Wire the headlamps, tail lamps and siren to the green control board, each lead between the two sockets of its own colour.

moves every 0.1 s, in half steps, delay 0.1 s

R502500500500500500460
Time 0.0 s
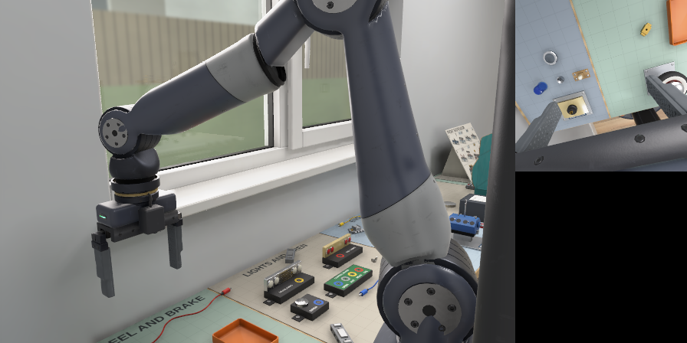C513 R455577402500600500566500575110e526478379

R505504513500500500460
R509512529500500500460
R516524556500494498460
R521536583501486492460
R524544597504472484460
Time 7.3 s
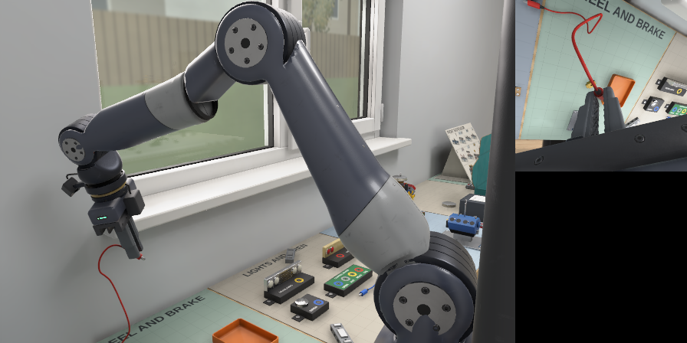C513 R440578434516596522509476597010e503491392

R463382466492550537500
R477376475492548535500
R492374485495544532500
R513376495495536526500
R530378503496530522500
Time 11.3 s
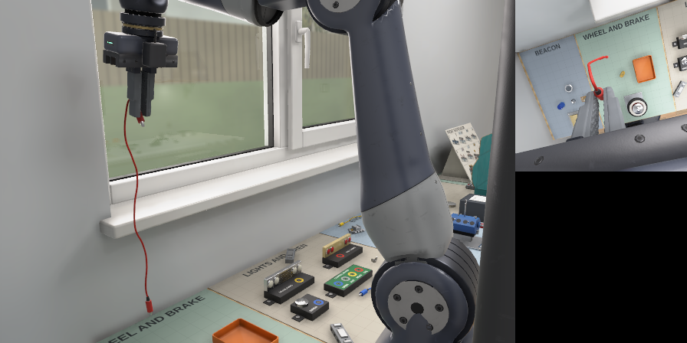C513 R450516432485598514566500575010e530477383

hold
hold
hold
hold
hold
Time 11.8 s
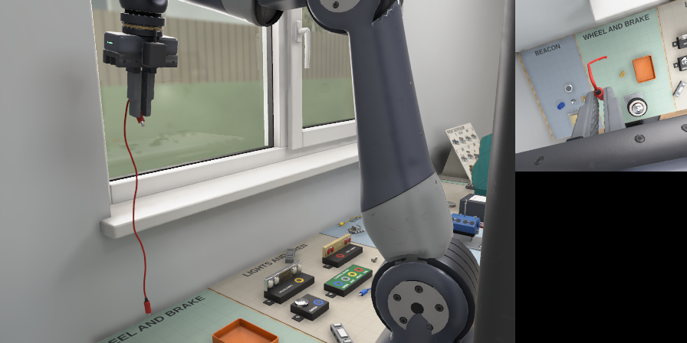C513 R450516432485598514566500575010e530477383

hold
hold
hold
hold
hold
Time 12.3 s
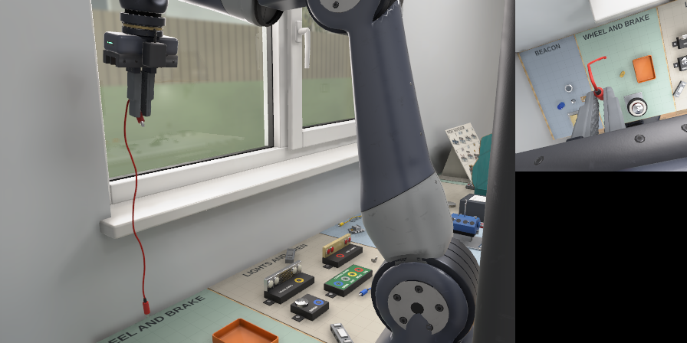C513 R450516432485598514566500575010e530477383

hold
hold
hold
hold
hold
B500497500
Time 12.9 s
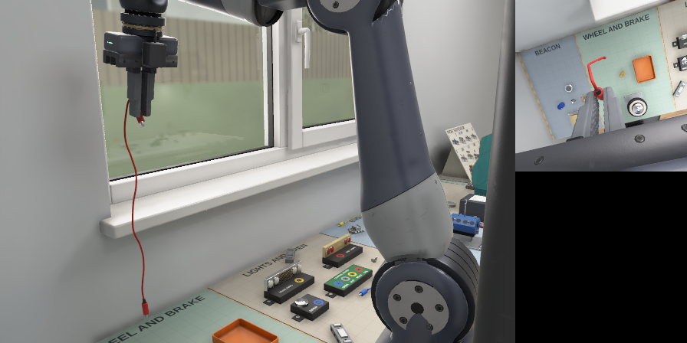C513 R450516432485598514566500575010e530477383

B500493500
B499487500
B498482500
B498476500
B498471500
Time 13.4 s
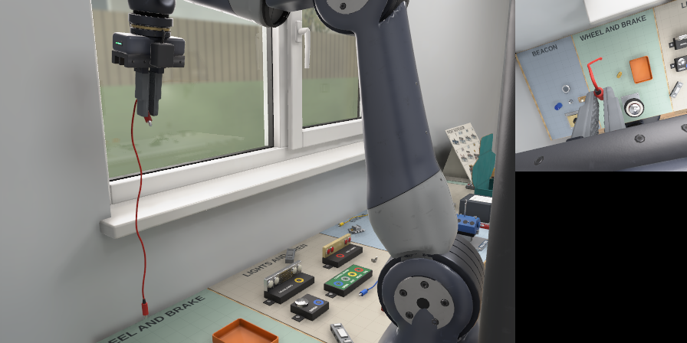C513 R453516435485598514566500575010e534477387

R504500502 B498467500
B498462500
B498458501
B497453501
B496449500
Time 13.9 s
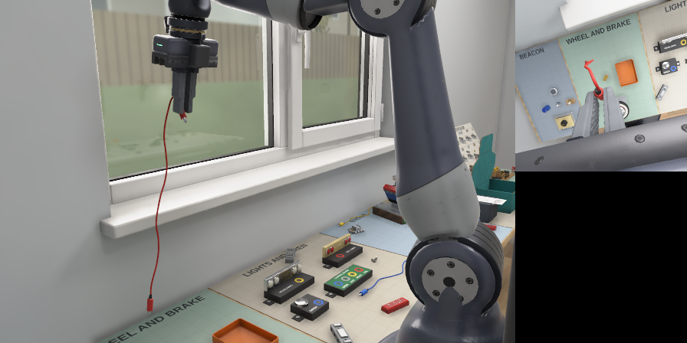C513 R467516449485598514566500575010e548477400

B496446500
B497443500
B496439500
B496436500
B496434501
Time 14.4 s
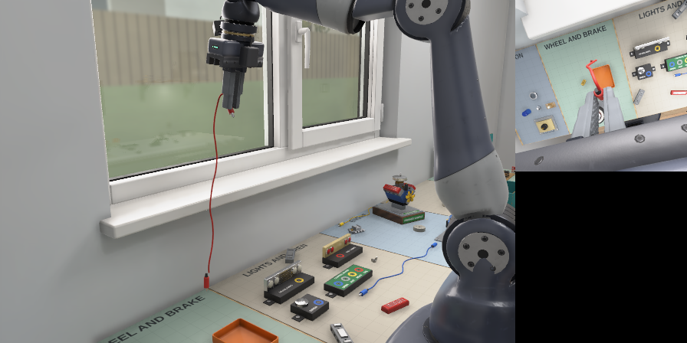C513 R488516470485598514566500575010e570477422

B496431501
B495429500
B495427500
B495427501
B495427501
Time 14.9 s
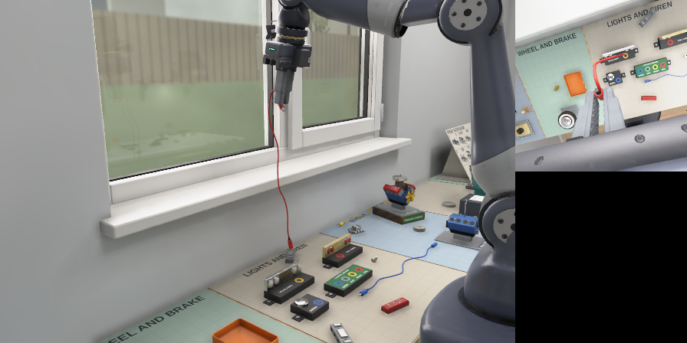C513 R516516497485598514566500575010e597477448

B495425500
B495425500
B495426500
B496428501
B496428501
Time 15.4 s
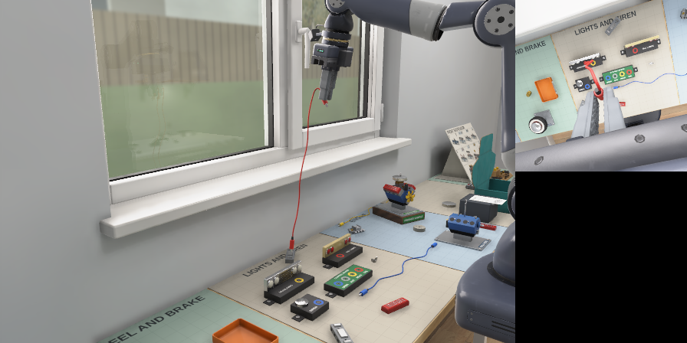C513 R544516525484598514566500575010e625477476

B496432500
B495434500
B495436500
B496438500
B496440500
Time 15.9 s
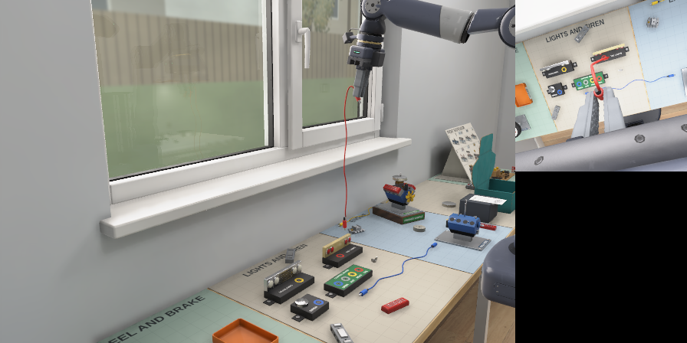C513 R571516551484598514566500575010e652477503

B497444501
B497448501
B497452500
B497456500
B497460500
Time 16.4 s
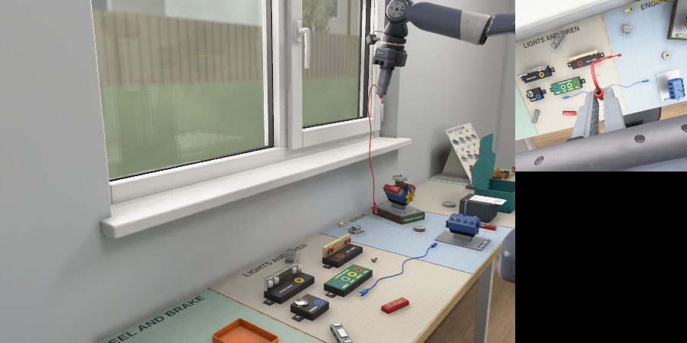C513 R594516574484598514566500575010e677477528

B498464500
B498469500
B498475500
B498480500
B499485500
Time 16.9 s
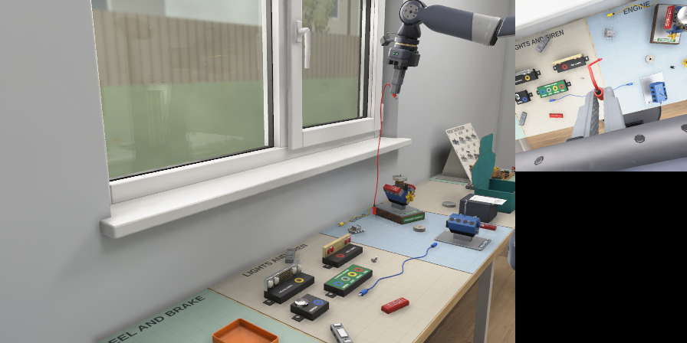C513 R605516586484598513566500575010e686477537

B500490501
hold
hold
hold
hold
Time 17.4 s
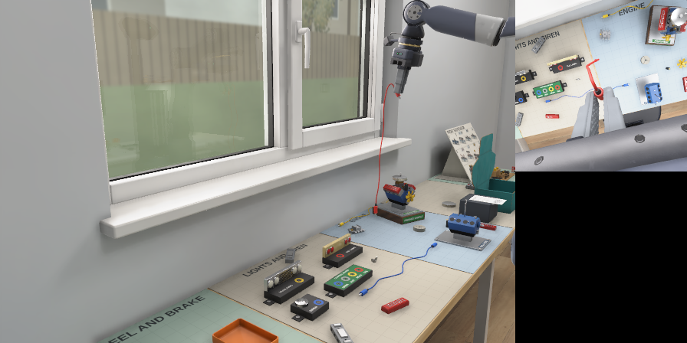C513 R608516589484598513566500575010e690477541

hold
hold
hold
hold
hold
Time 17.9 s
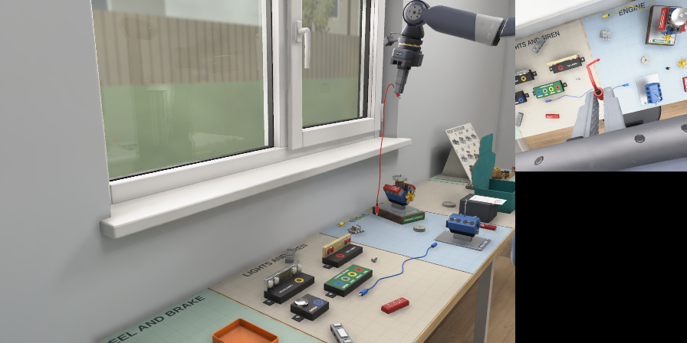C513 R608516589484598514566500575010e689477540

R504502500
R512518503
R521542508
R533574514
R541604514
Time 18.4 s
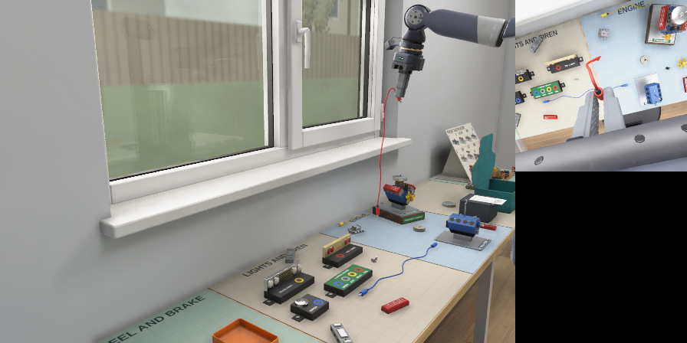C513 R610521590484598514566500575010e692476540

R537622510502500502500
R526626505504502502500
R507628495507502507500
R488626485511502511500
R465618470515504514500
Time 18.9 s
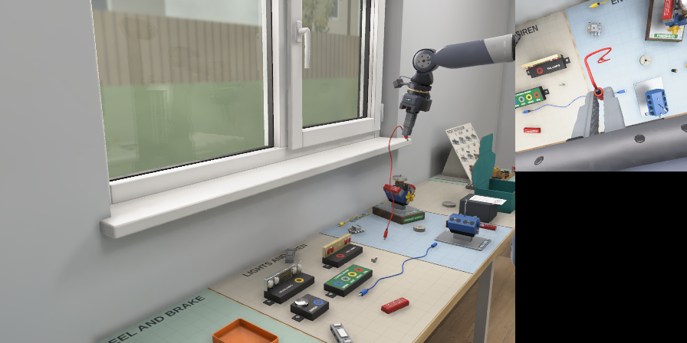C513 R617553591482597516566500575010e697475538

R444604460516506516500
R423588449516504518500
R407574444518504518500
R400562439518506518500
R396552438518506520500
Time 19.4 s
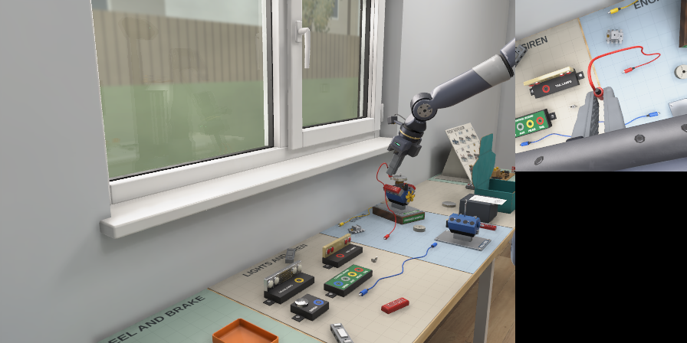C513 R598583578469589533570498572010e678480538

R394552440518504520500
R396558440518504518500
R405566446516504518500
R413578450512504515500
R426594460509502511500
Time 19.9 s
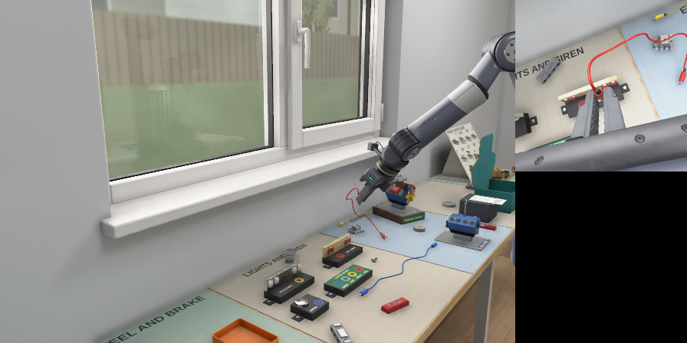C513 R574598563458579546573499569010e657491532

R443604472505500507500
R466596482504500504500
R483582492
R492560497
R496536502
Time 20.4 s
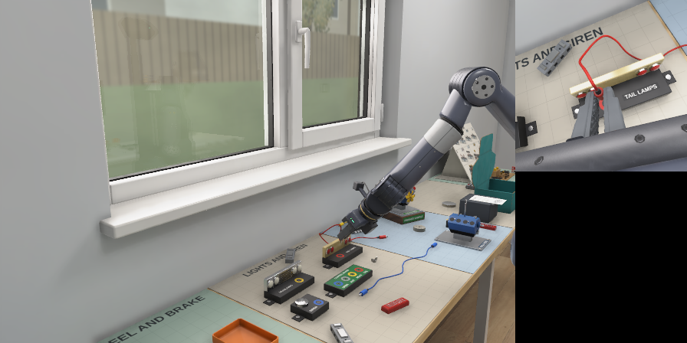C513 R561624555455575549573499568010e637511527

R500516502
hold
R502498500
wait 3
R502496500
hold
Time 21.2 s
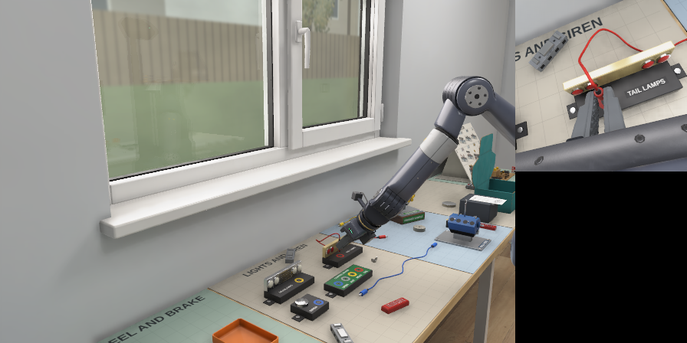C513 R560629555455574549573499568010e634515527

hold
hold
R504504502500500502500
R506510503498502504500
R504510500
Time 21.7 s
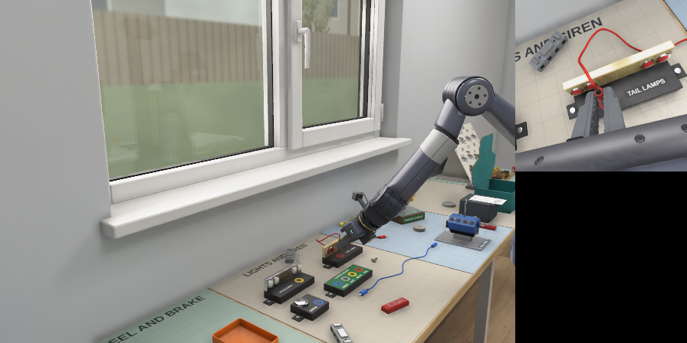C513 R561630555454574549574501567010e634516528

R502508500
R502510500
R502510500
R502510500
R502516500
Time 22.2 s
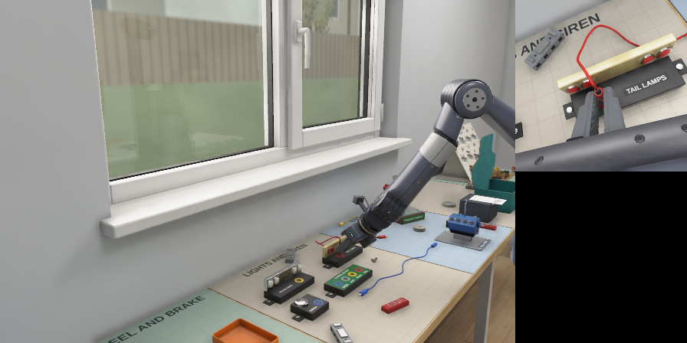C513 R561632555454574549574501567010e633517527

R502522500
R502528500
R500534500
R500524502
hold
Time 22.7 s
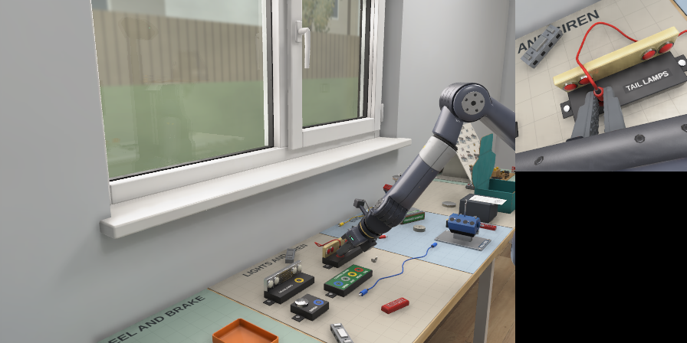C513 R561635555454573550574501567010e632519527

hold
R500506502
R502496502
R502494502
hold
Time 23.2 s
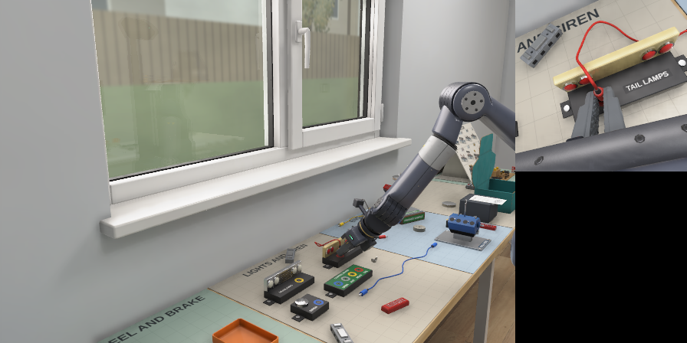C513 R561635555454574549574501567010e632519527

hold
R502494500500500500510
hold
R502496500
hold
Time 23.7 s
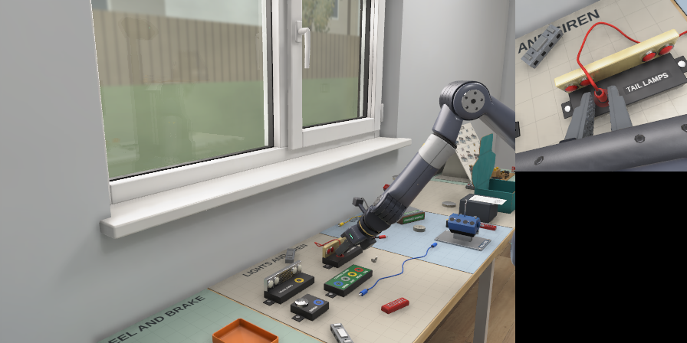C513 R561634555455575549574501567020e632518528

R506490497
R513472487
R534454484500498498516
R562436485499496494500
R575440496496490483500
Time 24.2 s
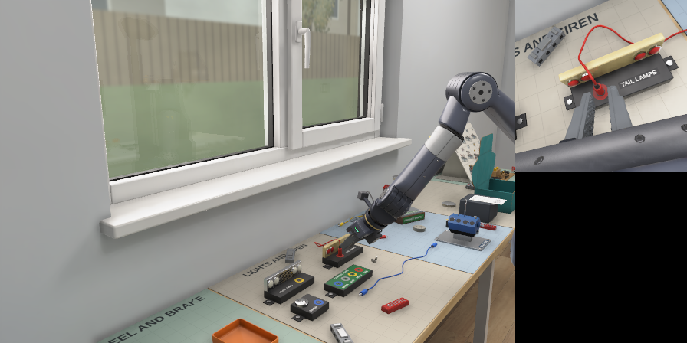C513 R568625552455576548573500569028e639509526

R574462508493482467500
R563482517491476457500
R550490518489474455500
R544494519489474453500
R546496523487470448500
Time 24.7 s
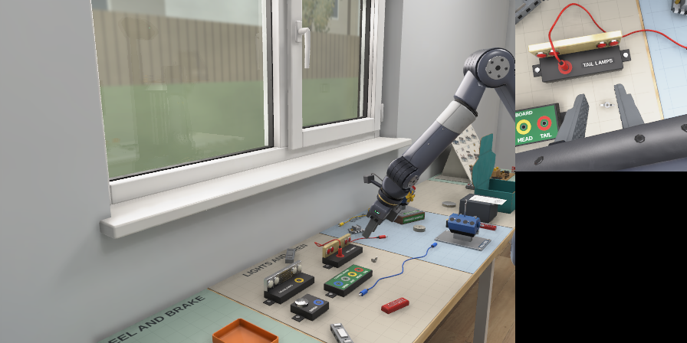C513 R582619555474589536556484581036e648499531

R545496527484466444500
R545496535484464440500
R542496543485462436500
R537498548485462436500
R533500552485462436500
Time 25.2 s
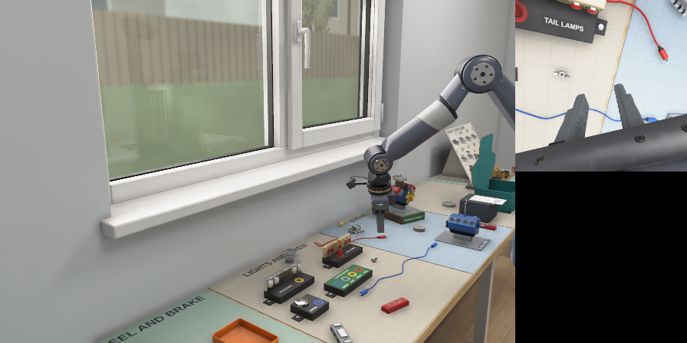C513 R594618567522595522509476597036e643505542

R526502555487462436500
R522504559487462438500
R521512567487464438500
R517520570488468444500
R507534565492478461500
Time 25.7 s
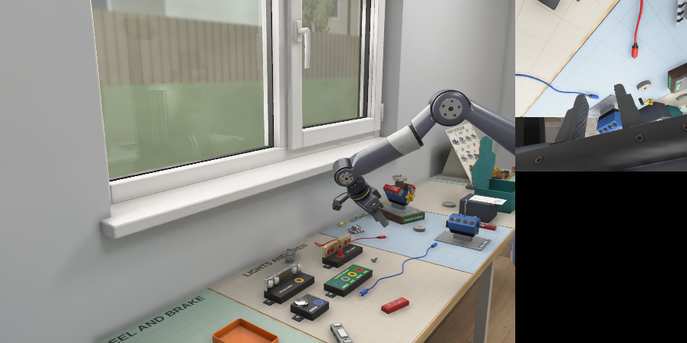C513 R599620582561575525470493595036e632524549

R498542554498488480500
R496536538501494492500
R496524520
R499510506
R500502502
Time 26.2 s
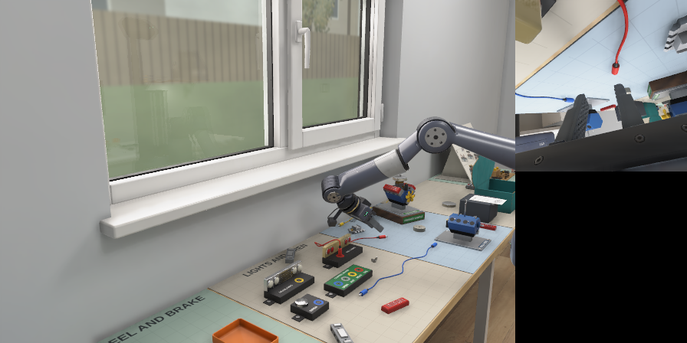C513 R598629592569567529461500592036e626545555

hold
hold
R509506511500500500490
R516514524
R522524535
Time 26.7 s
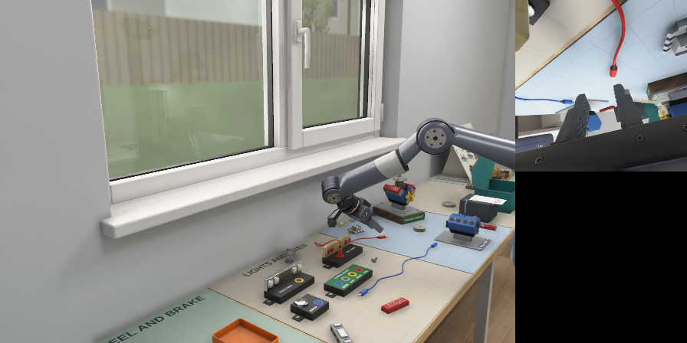C513 R598630594569567529461500592030e626545555

R526530539
R526534535
R523534525
R519526514
R511516507
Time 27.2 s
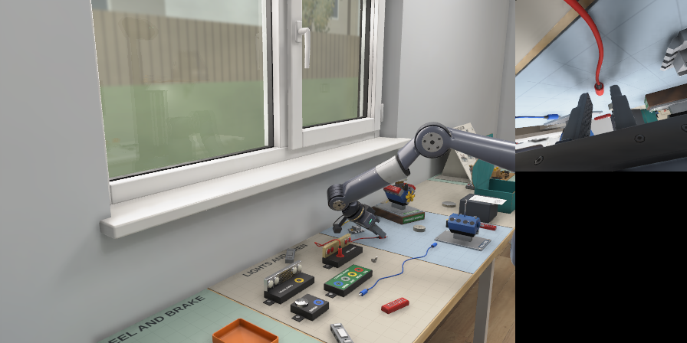C513 R604639602569567529461500592026e627549561

R506506503
hold
R502500500500500502475
hold
hold
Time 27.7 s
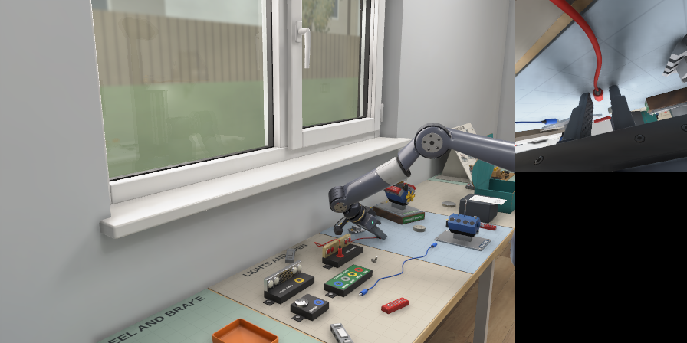C513 R605640603568567529461500592019e628549562

hold
hold
hold
hold
hold
R504478496
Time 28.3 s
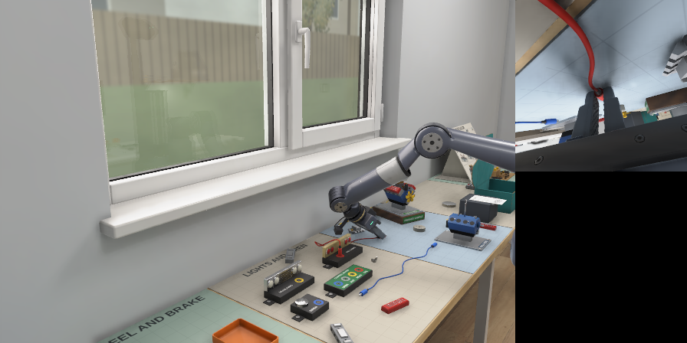C513 R605640603568567529461500592010e628549562

R505452490
R502418482500504504500
R497394470501508510500
R491386453503514526500
R484392440508520539500
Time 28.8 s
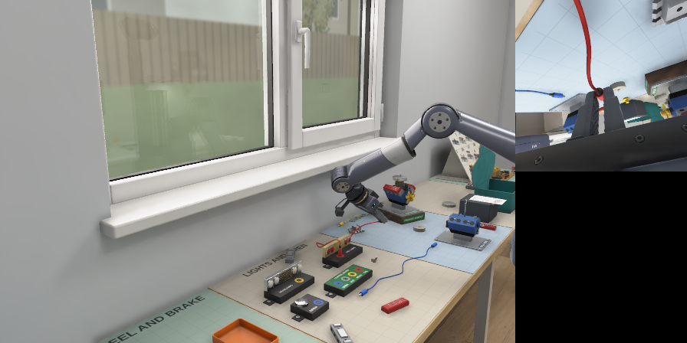C513 R605622598565571527465497594010e631534559

R477402429509528551500
R470418420509534561500
R463434416511534564500
R458444409511534564500
R452458404509534565500
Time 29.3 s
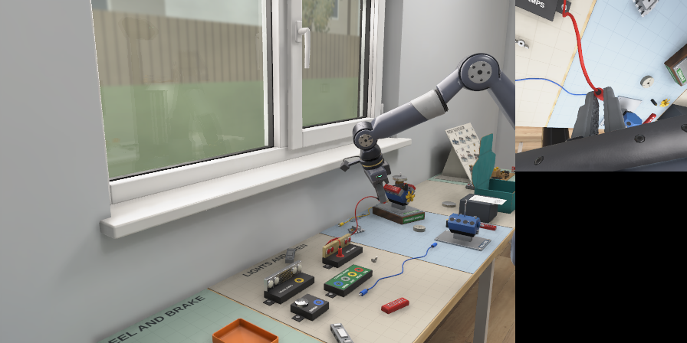C513 R596599577527594522500477597010e648501547

R448468402509536565500
R444484401511536566500
R444498405511534564500
R449512414512530560500
R456524427510528553500
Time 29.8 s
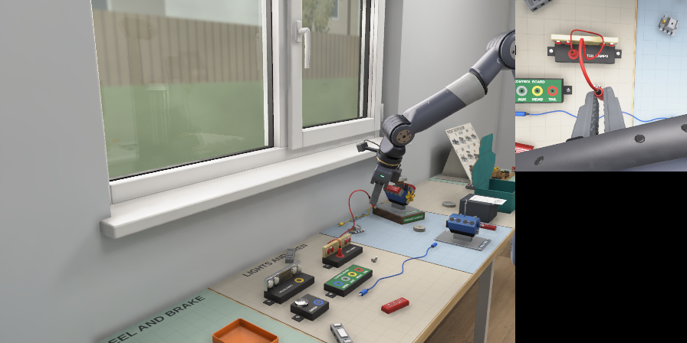C513 R582594550477592531544482588010e662488532

R459542435507524547500
R462554444506520541500
R467578450504518535500
R474594459505514529500
R483594474502508518500
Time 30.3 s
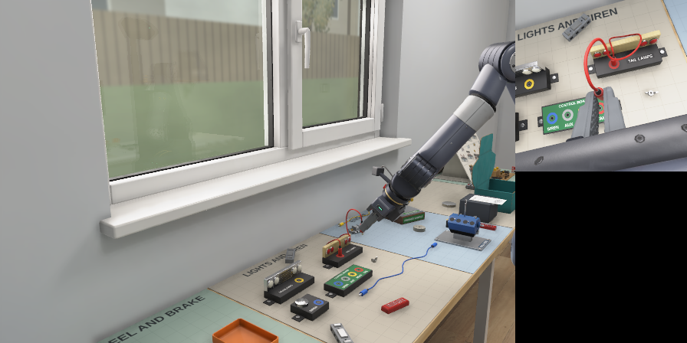C513 R572610533452577542564497577010e652496519

R489584487
R496562496
R500542498
R502520500500500502500
hold
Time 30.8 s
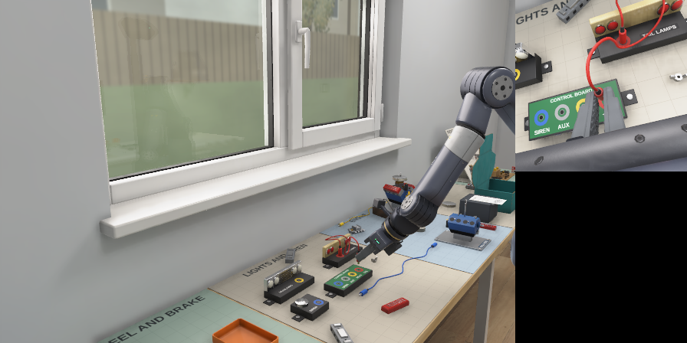C513 R570629530449574544566500575010e639510513

hold
hold
R502506502
R504512502
R504512502
R502510500
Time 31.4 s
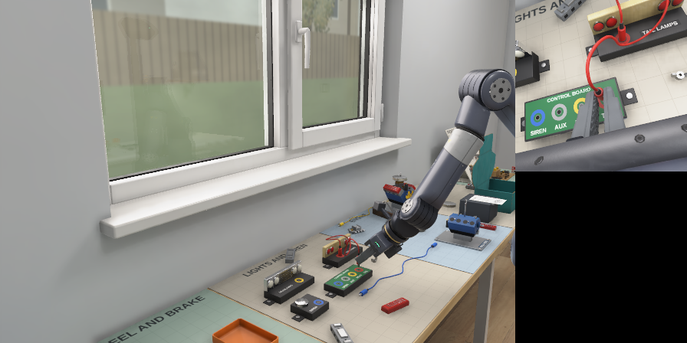C513 R570630530449574544566500575010e638512513

R500510500
R502510500
R502512502
R502514502
R502518502
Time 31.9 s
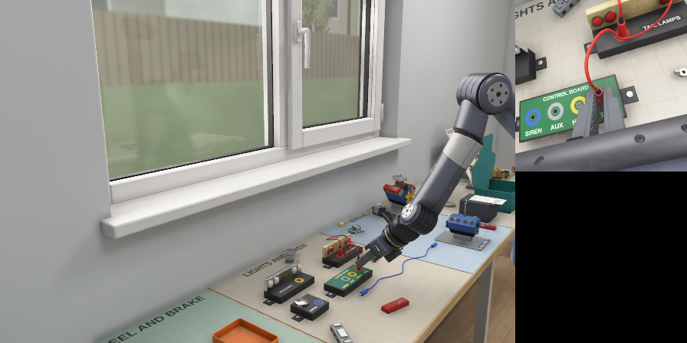C513 R570633530449574544566501575010e637514513

R502522502
R502524502
R502524502
R502520502
hold
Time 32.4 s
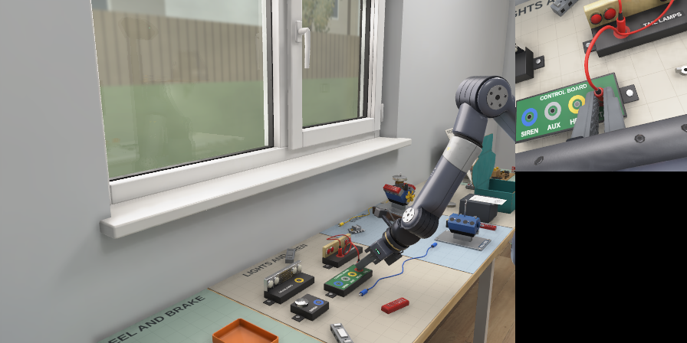C513 R570634530448573545566501575010e636516512

hold
R502522502
R502522502496498496500
hold
R502522502496498496500
hold
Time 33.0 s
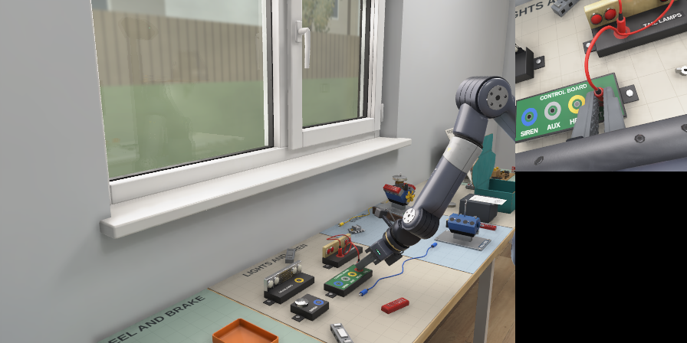C513 R570634530448572545566500575010e636516512

hold
hold
R502510502
R502498502
R502496502
hold
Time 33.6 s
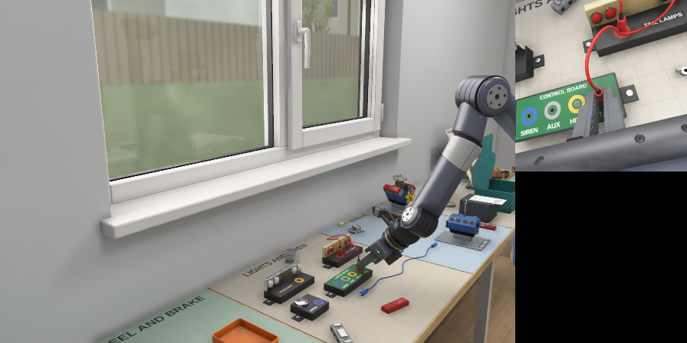C513 R570634530449574544565500576010e636515513

R502496500
hold
R502496500500500500510
hold
hold
hold
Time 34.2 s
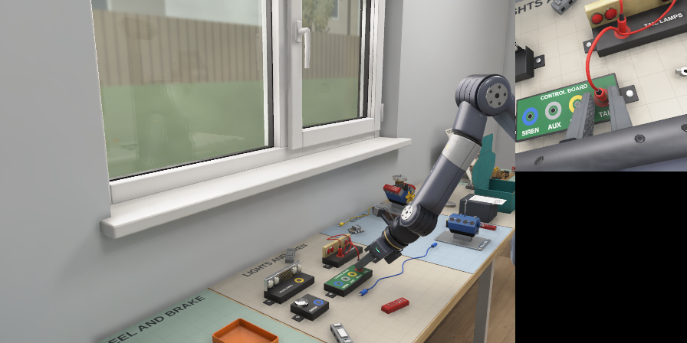C513 R570634530449574544565500576020e636514513

R504496500
R511482493
R520460486500500500516
R529428489
R534402500496504502500
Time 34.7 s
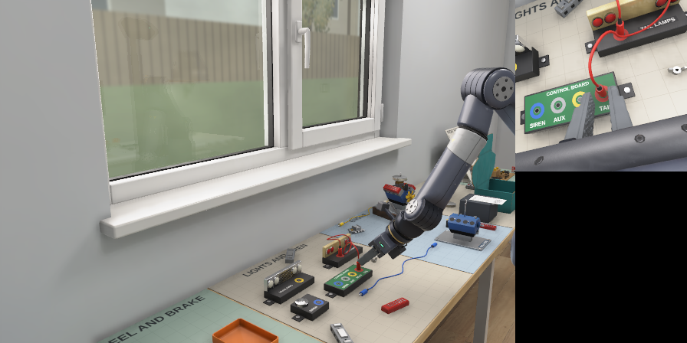C513 R573628528449574544565500576025e639511512

R530390521488512503500
R523388545479520506500
R521404571469530509500
R521422587459538510500
R520444599450544513500
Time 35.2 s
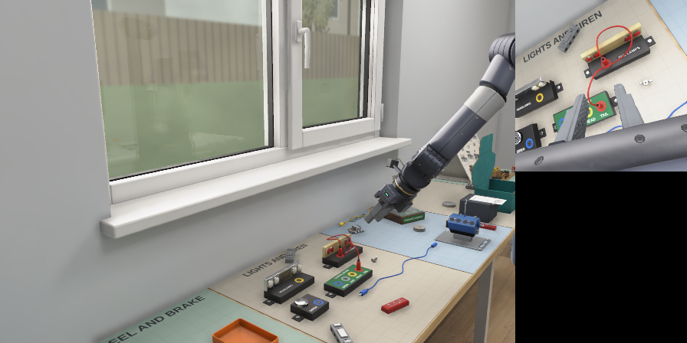C513 R579600539452579538577517561036e659490521

R521464603444550514500
R521480601446550512500
R520486599446548514500
R520494599446548514500
R521498605444550514500
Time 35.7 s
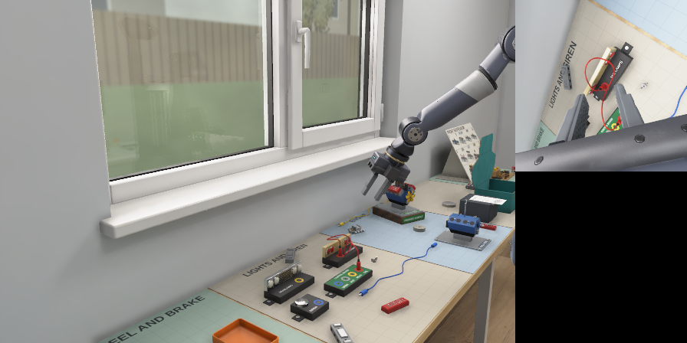C513 R584592568454587517589546505036e670484539

R519500605444548516500
R519500607444550516500
R521504607444552516500
R521510605446552514500
R519522605446550514500
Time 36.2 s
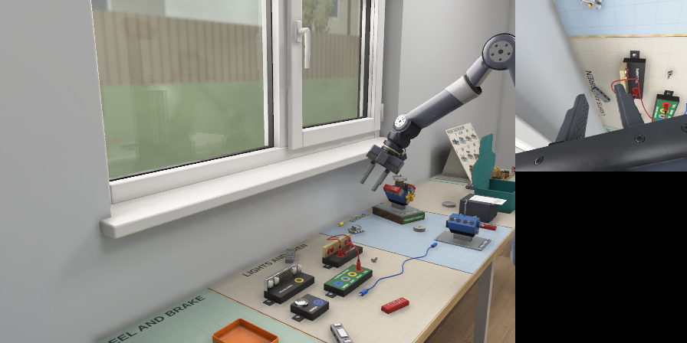C513 R590594600444583494565539435036e671490563

R519534601446550516500
R518556594448548515500
R513574582454542513500
R506592573461536510500
R497598562471528507500
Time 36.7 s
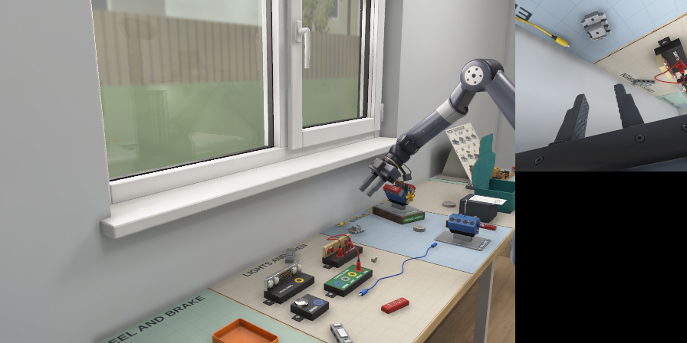C513 R593609623431571485531510405036e670504582

R481586544485516504500
R472570533494506503500
R474546521500502502500
R481528512
R489512505
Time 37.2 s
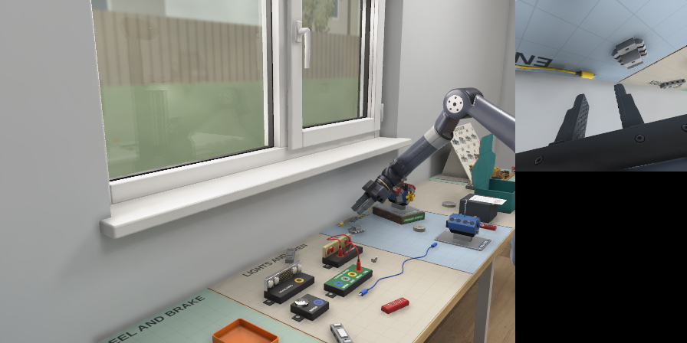C513 R588628633427567485520500402036e664525596

hold
hold
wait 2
R500498498
R500498496
hold
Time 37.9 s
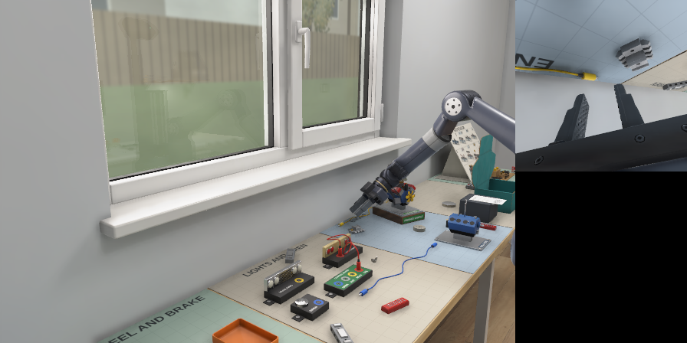C513 R587629633427567485520500402036e663527596

hold
hold
R489506505500500500492
R477514510
R467524510
R463528510500500500500
